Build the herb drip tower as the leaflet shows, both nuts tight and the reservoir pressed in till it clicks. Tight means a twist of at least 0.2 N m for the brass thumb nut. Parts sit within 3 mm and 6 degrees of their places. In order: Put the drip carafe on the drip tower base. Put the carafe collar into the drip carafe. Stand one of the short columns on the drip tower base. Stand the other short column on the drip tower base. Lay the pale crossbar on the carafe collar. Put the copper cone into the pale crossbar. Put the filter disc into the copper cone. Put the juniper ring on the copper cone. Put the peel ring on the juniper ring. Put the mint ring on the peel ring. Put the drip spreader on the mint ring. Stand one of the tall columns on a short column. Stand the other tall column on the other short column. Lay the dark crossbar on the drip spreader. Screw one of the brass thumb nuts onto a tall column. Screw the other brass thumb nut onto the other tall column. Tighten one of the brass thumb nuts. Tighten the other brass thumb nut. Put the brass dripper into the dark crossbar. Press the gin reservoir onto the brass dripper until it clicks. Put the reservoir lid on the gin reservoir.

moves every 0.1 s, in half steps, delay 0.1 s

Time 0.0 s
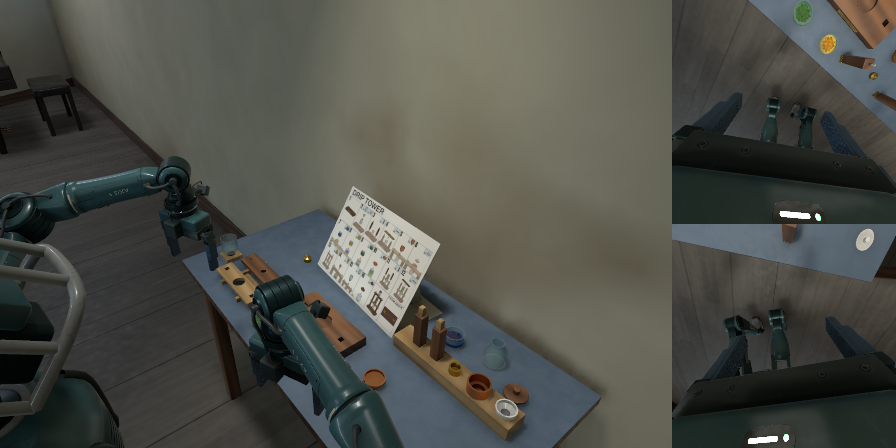C531 R476670376500600501587500451110e512629311 L415655457501600500587500451110e344613437

hold
B503501498
B511504492
B522507483
B534511475
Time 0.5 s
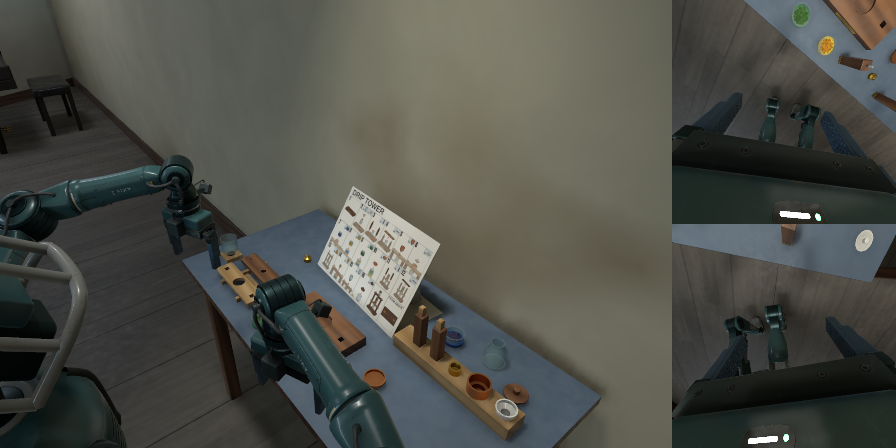C531 R478670378501600501586500449110e513629312 L418655461501600500586500449110e347613442

B544514468
B552516461
B558518456
B563519453
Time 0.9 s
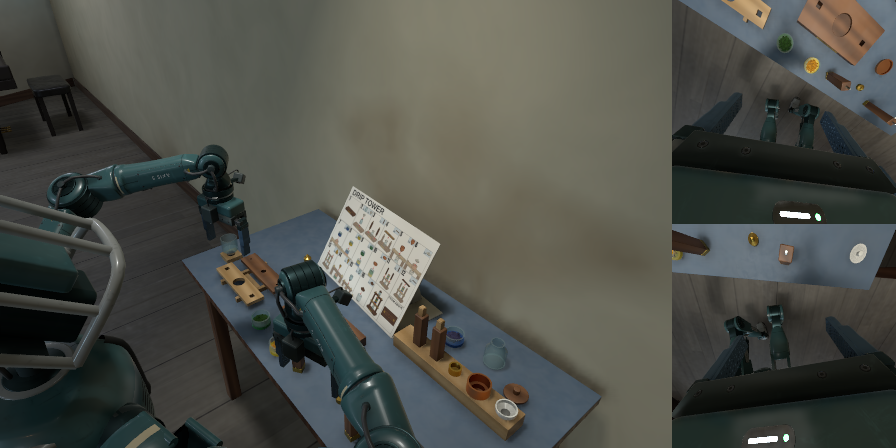C531 R488670388501600501580500440110e515629320 L437655477501600500580500440110e364613466

B565519451
B566519451
B564519452
B560518455
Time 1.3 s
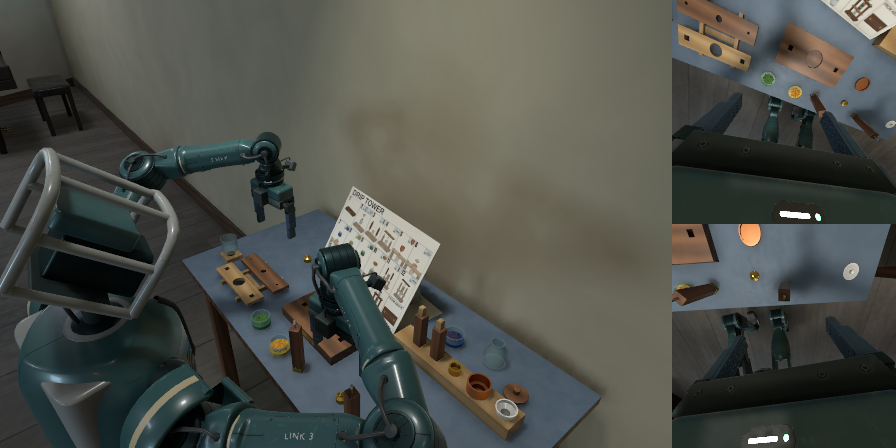C531 R500670399501600501572500430110e518629326 L461655494500600500572500430110e384613488

B554517459
B546515465
B537512472
B527508480
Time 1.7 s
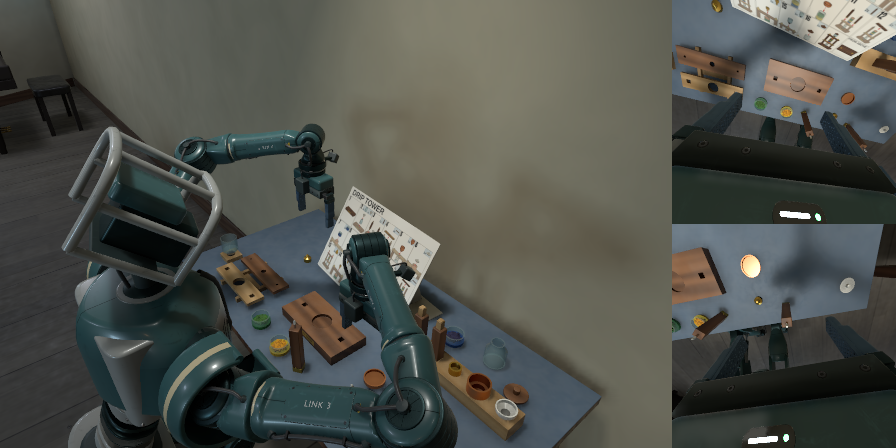C531 R512670408501600500563500423110e522629334 L484655506500600500564500423110e408613510

B516505488
hold
hold
hold
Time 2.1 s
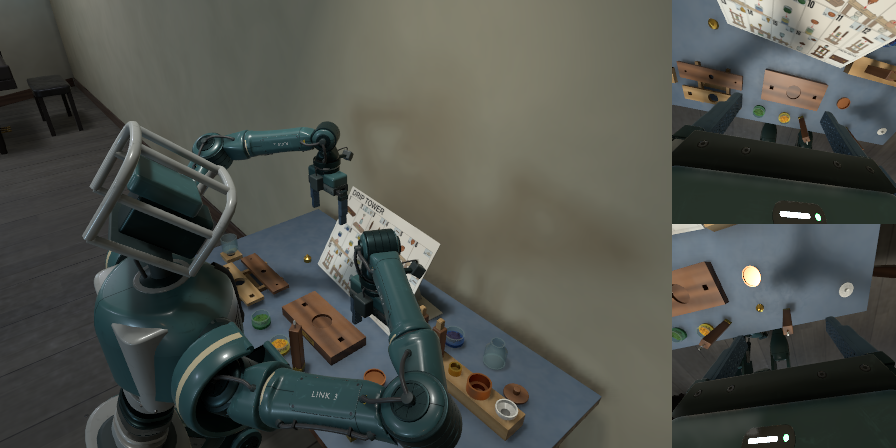C531 R516670410501600500561500421110e524629336 L490655509500600500561500421110e417613517

hold
hold
hold
E501500
E515502
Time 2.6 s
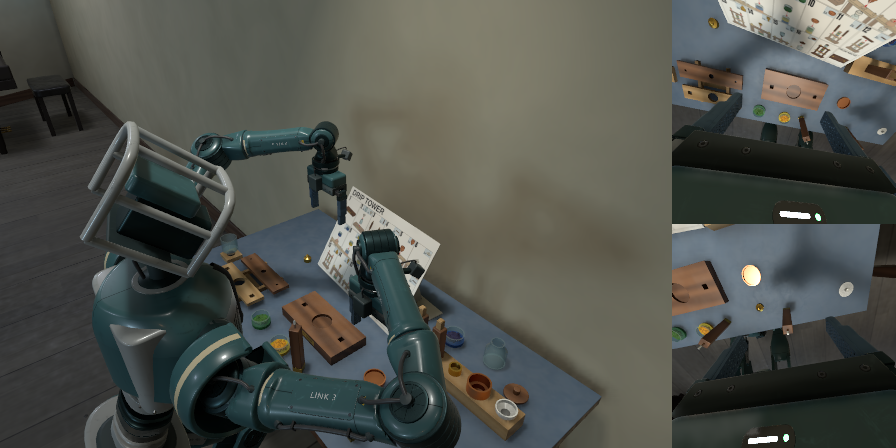C531 R516670410501600500561500421110e524629336 L490655509500600500561500421110e417613517

E541506
E570511
E587513
E580512
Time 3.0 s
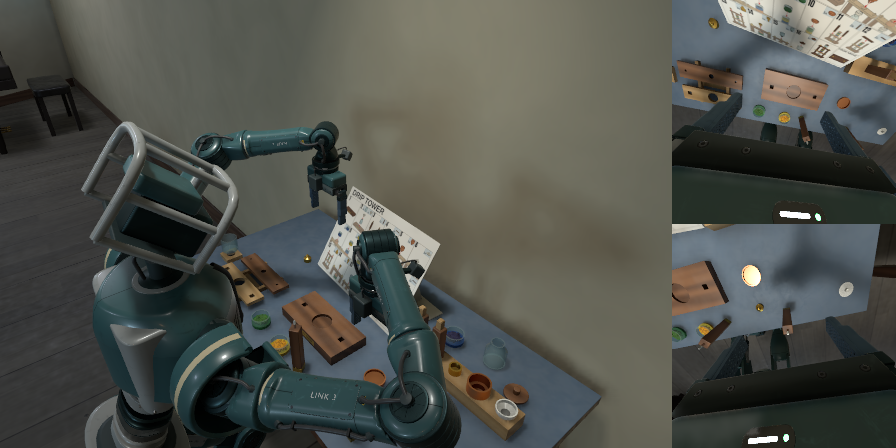C531 R516670410501600500561500421110e524629336 L490655509500600500561500421110e417613517

E554508
hold
hold
hold
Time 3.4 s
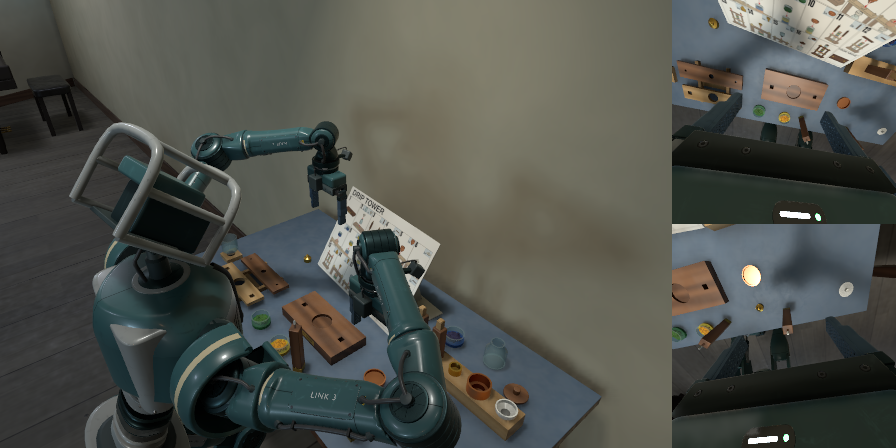C531 R516670410501600500561500421110e524629336 L490655509500600500561500421110e417613517

hold
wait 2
R521508511503500497464 L487494509
R546516523503500494500 L472486520
R569524537506500492500 L453476535
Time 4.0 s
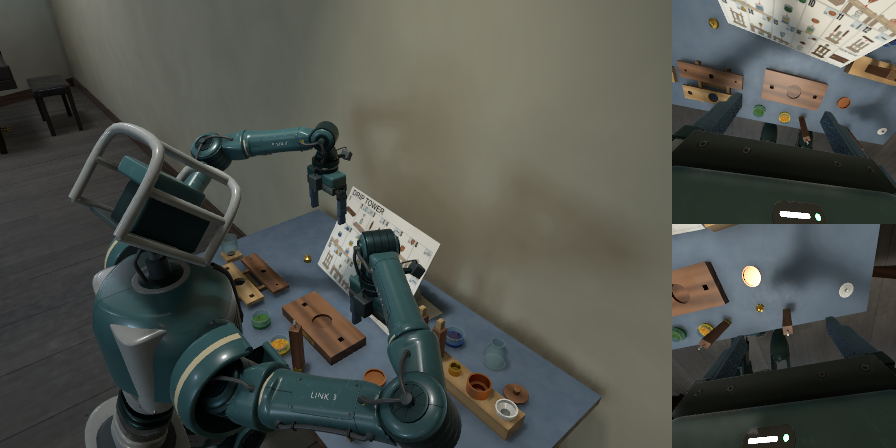C531 R517671410501600501561500421110e524630336 L490655509500600500561500421110e416613517

R587528548509500489500 L440470544
R598532551511500488500e513508529 L431468549
R599534553509500486500e512504535 L430472550
R599532553509500486500e512506535 L430476550
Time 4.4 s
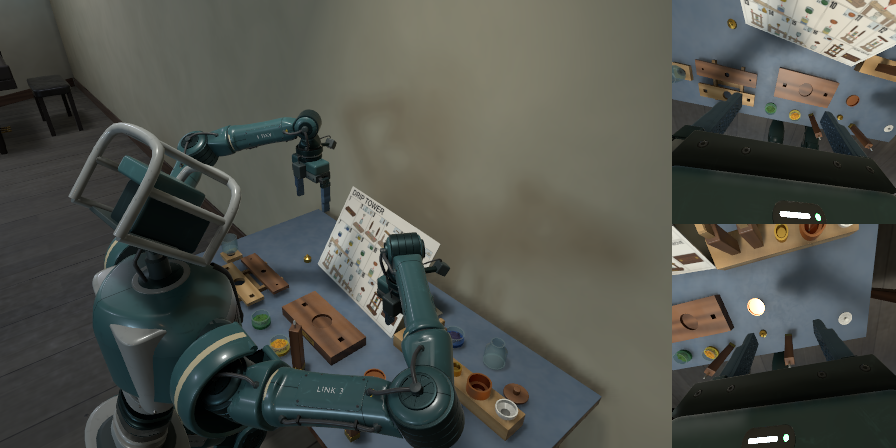C531 R534676419507600506561500421074e527632341 L478649518501600500561499421110e405613521

R599532553509500486500e514510539 L433484548501500501500
R601532554511500485500e514512542 L450498537
R601532554511500485500 L469512523
R602532553511500485500 L487512509
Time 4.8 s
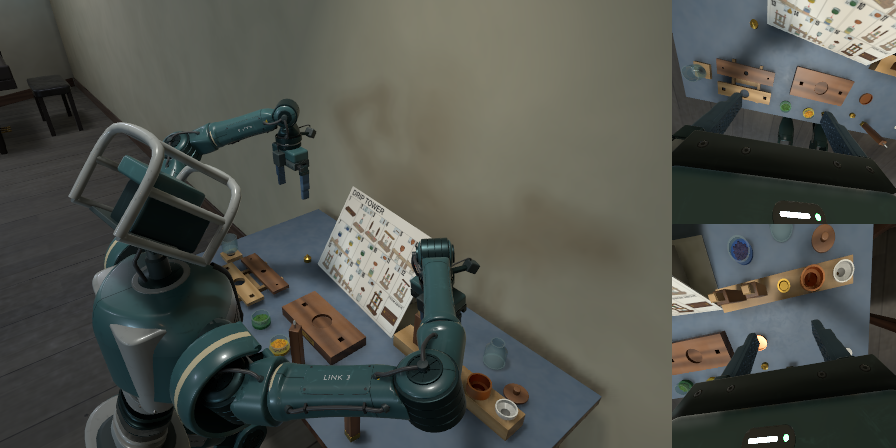C531 R557684432518598513561500421074e531634352 L464646528501600500561500421110e393615525

R599532553511500488500
R599532553512500486500
R599536553511500485500
R595544551512500484500
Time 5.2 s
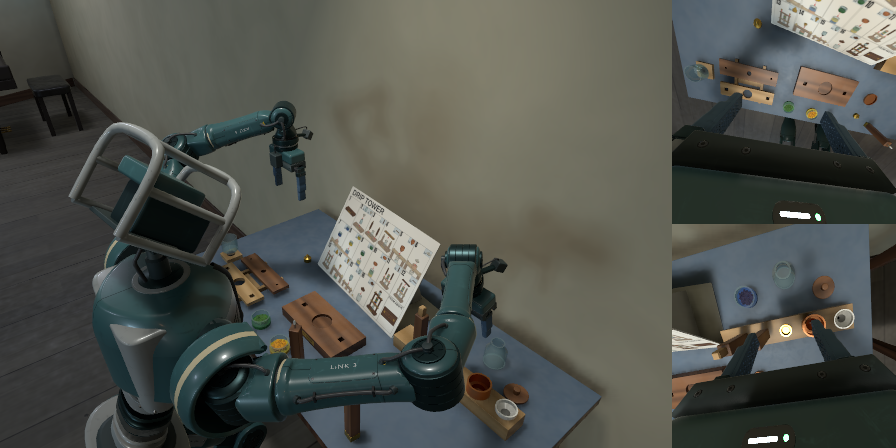C531 R575690441524595519561500421074e533638361 L464648529500600500561500421110e392616525

R588554550512500484500
R577566543512500484500
R565574536512500484500
R541570522509500486500
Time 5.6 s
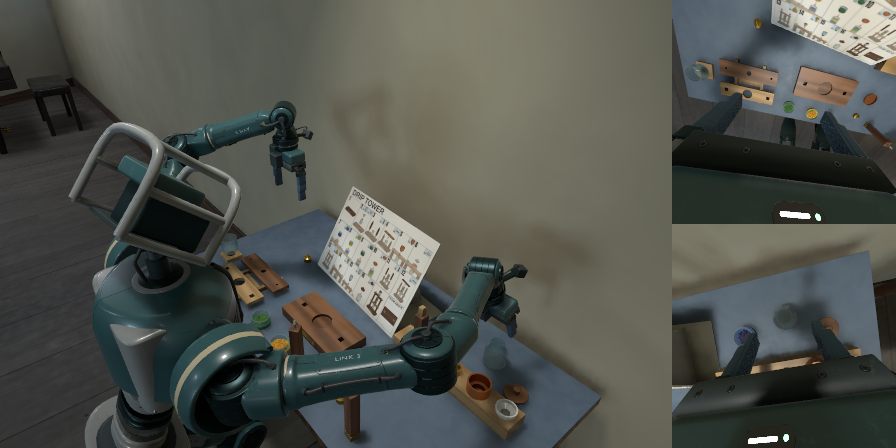C531 R594701450534590526561500421074e534646373 L464647529500600500561500421110e392616525

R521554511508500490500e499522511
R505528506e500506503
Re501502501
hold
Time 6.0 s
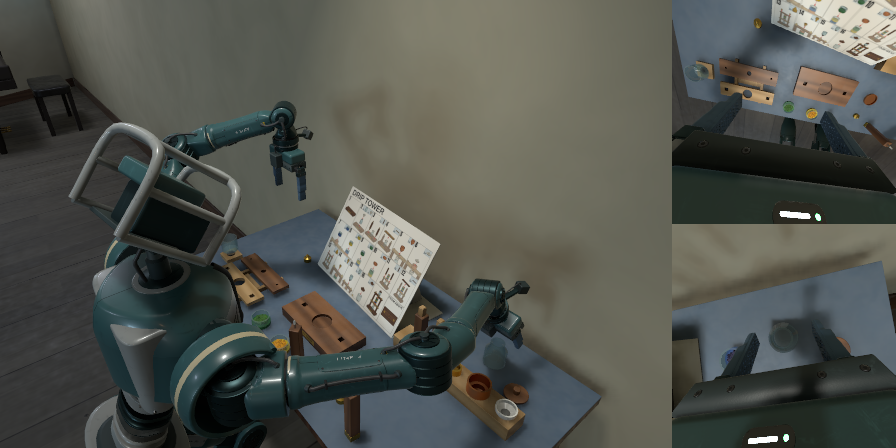C531 R599713454540587530561500420074e534652377 L464648529500600500561500421110e392616525

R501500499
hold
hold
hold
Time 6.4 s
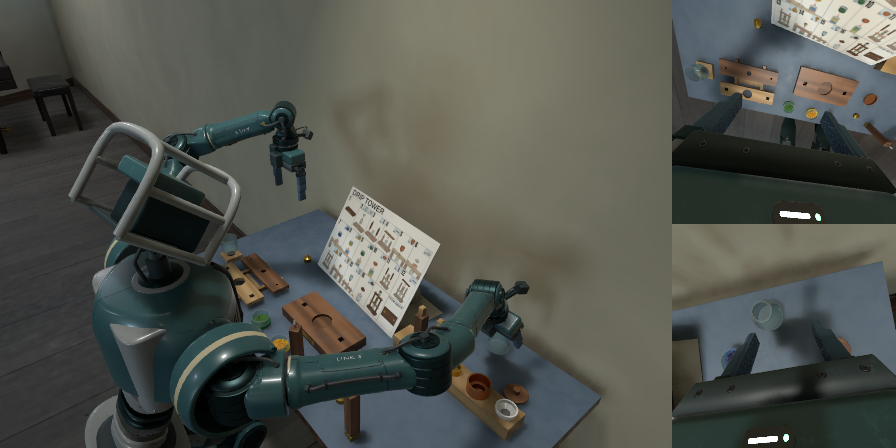C531 R599713453540587530561500420074e534652377 L464648529500600500561500421110e392616525

R504490513501500499500
R507478526503500494500
R513464547506500492500
R518460559509500489500
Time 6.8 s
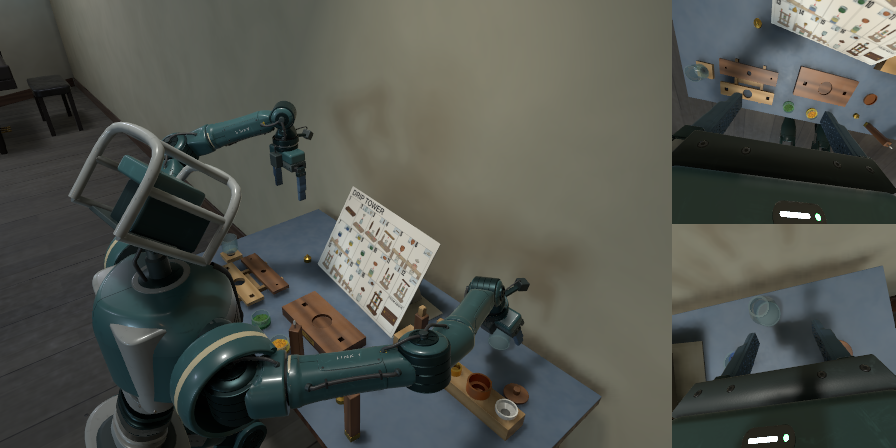C531 R600711456541586531561500420074e534652379 L464648529500600500561500421110e392616525

R520486563512500486500
R517520552512500484500
R513538532508500488500
R506532513505500493500
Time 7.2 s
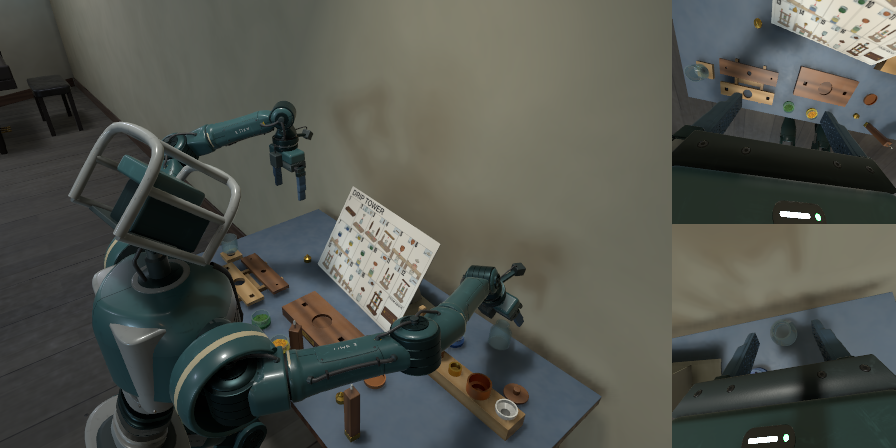C531 R604708468549579537560500420074e532654388 L463648529500600500561500421110e392616525

R501518501
R499508501501500499500
hold
hold
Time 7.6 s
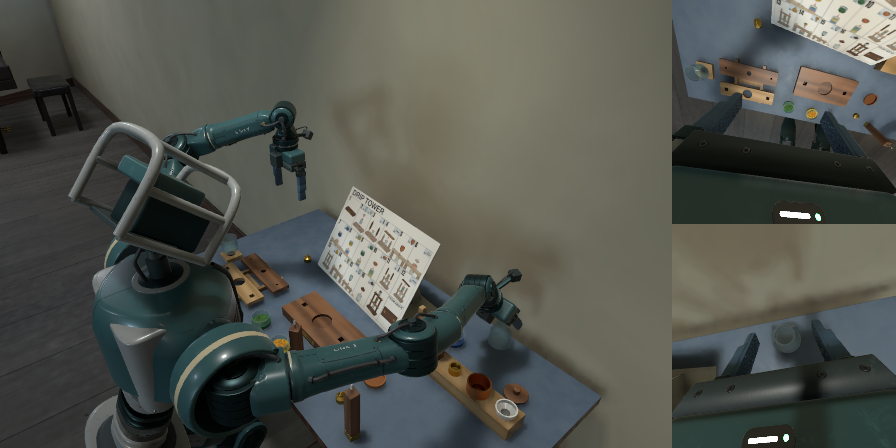C531 R605713469551577539560500420074e531656390 L464647529500600500561500421110e392616525

R505516509503492494500
R508534517508486490500
R506558516506488495500
R503570506
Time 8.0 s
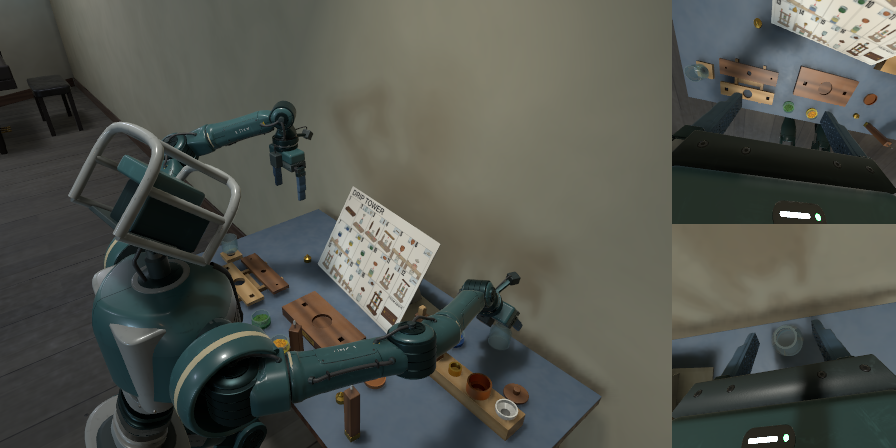C531 R606717471552573544565500424074e530662392 L464648529500600500561500421110e392616525

R500568500
R500554500
R500530500500500497500
R500512500
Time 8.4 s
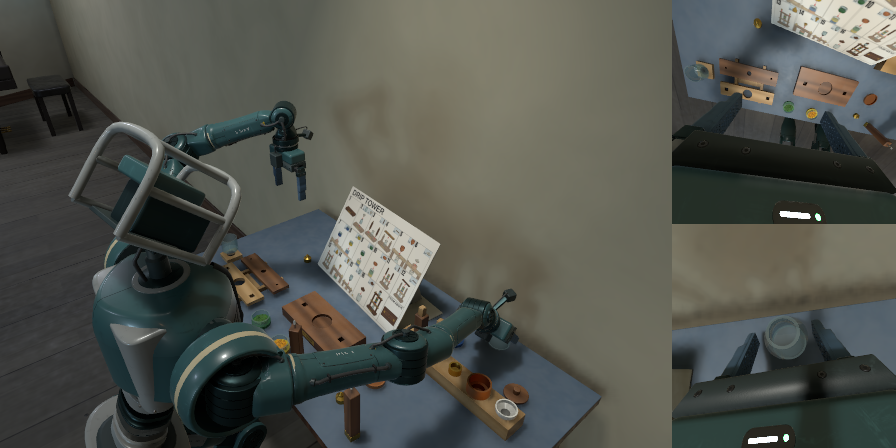C531 R606730472551573545566500425074e527669396 L464647529500600500561500421110e392616525

R501500499500500500500
R500500500500500500460
R500500500500500500460
R500500500500500500460
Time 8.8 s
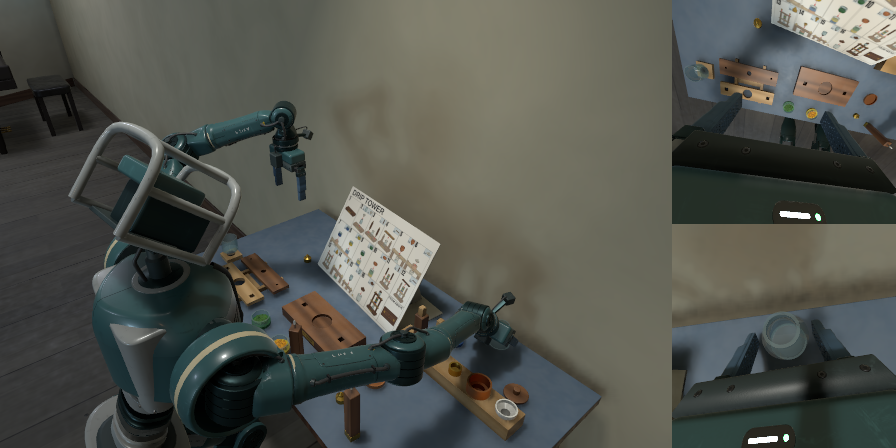C531 R606731472551573545566500425071e527669396 L464647529500600500561500421110e392616525

R501498499500500500460
R500500500500500500490
R500500500500500500490
R500500500500500500490
hold
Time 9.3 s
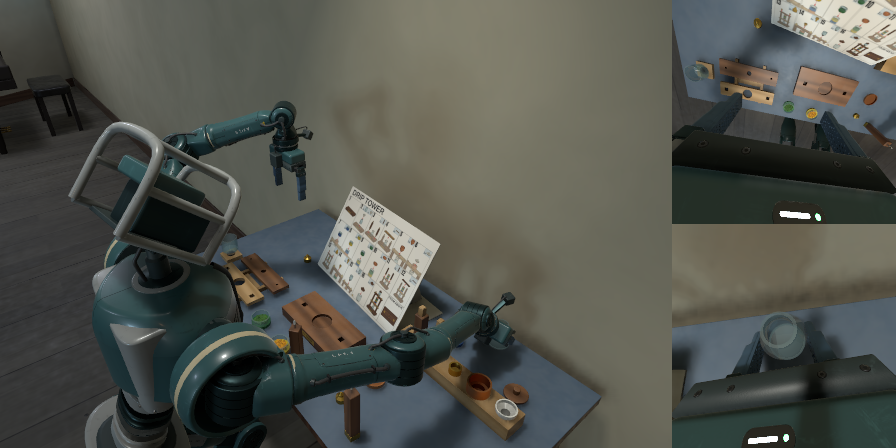C531 R606731472551573545566500425054e527669395 L464648529500600500561500421110e392616525

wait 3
R500476500500502500500
R500448500
R501414499500504500500
R500396500501504501500
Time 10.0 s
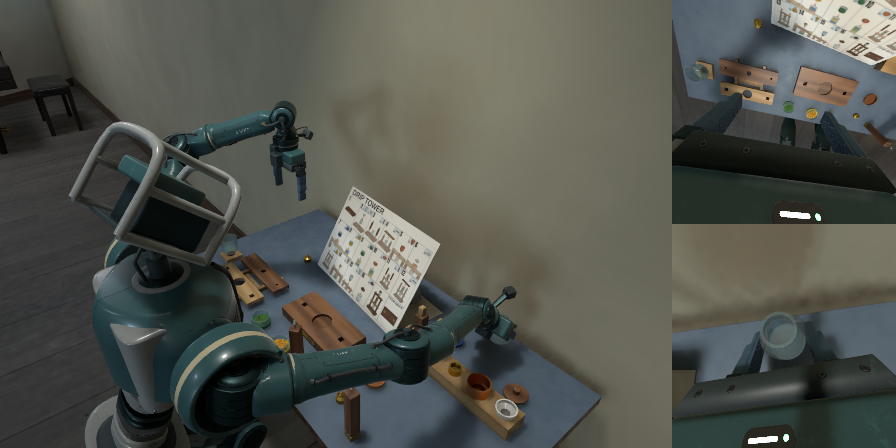C531 R606721472552573544565500424054e530663392 L464648529500600500561500421110e392616525

R501386499500506500500
R501384499500506500500
R497384500500506500500
R490386501501506501500
